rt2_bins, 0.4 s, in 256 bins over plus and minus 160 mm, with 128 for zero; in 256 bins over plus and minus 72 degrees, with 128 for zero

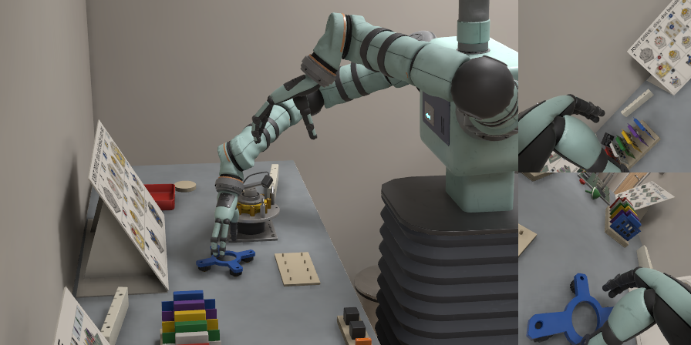R 520 -73 54, 0 0 -100, 43 91 0, 76, tips 13 -5 105, 18 84 106, 4 83 106. L 437 240 404, 0 0 -100, -100 0 0, 81, tips 13 10 103, 18 -89 104, 3 -90 105. Base. Camera 646 1688 859, -11 -94 -34, -99 11 0

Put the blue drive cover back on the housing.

0 128 128 110 129 127 128 14 128 128 128 128 128 128 128 128 128 128 128 128 128 128 128 0 128 128 128 128 128 128 128 128 128 128 128 128
